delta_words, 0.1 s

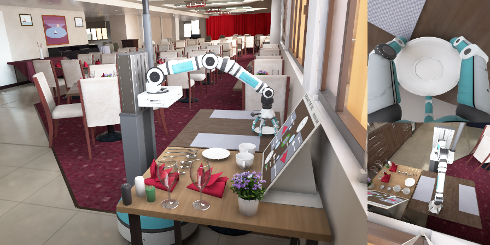R 506 638 1792, 0 100 0, 64 0 77, 140, tips 0 -80 147, 74 -24 147, 45 62 147, -46 63 147, -74 -24 147. Base. Camera 659, -1 30 95, 100 4 0

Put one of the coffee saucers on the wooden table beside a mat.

R near 2 tipaway 0 close 15t500518502i475510502m486478502r514476502l527508502 B500500500
